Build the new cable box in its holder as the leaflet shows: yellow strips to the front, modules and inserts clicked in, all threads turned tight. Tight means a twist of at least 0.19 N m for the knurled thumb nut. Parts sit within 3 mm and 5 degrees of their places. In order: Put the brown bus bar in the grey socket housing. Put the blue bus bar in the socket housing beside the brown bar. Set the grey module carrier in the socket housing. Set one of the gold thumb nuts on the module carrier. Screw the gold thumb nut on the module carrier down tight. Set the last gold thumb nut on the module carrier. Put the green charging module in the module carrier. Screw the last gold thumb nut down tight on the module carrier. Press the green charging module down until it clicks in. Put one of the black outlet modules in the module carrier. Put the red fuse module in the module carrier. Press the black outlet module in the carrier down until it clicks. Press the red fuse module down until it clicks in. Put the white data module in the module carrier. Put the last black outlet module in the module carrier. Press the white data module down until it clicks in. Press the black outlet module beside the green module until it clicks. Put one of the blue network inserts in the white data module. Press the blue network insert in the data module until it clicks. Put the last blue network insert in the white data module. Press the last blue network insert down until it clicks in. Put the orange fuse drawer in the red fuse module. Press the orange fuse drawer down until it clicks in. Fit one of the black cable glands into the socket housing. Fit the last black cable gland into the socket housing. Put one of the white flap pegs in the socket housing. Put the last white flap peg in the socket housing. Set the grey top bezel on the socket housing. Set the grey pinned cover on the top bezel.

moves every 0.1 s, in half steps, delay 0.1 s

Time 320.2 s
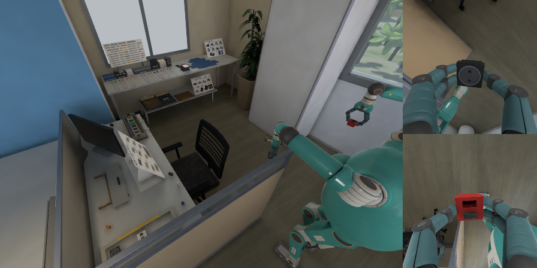C541 R753674478500600500560500420042t500470645i512529646m488529646e817628442 L628736461495599487531514594042t500530645i512471646m488471646e608641408

B498473500
B498474500
B499474500
B499475500
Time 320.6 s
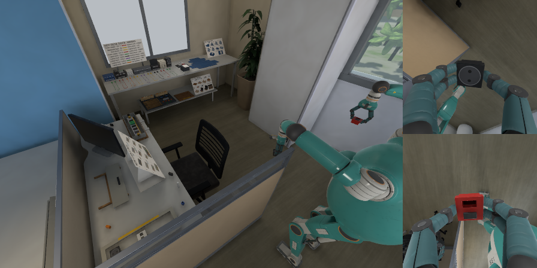C541 R763674483500600500561500420042t500470645i512529646m488529646e828628448 L639736467495599487531514594042t500530645i512471646m488471646e619641414

B499476500
B498478500
B498479500
B499480500
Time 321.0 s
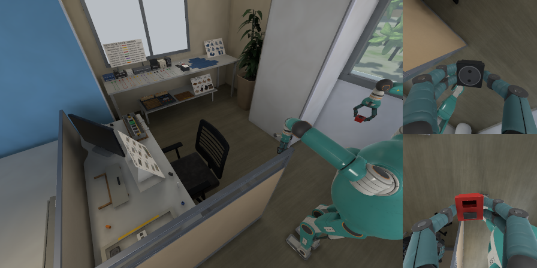C541 R773674489500600500561500420042t500470645i512529646m488529646e837628453 L648736472495599487531514594042t500530645i512471646m488471646e628641419

B499481500
B499482500
B499484500
B499485500
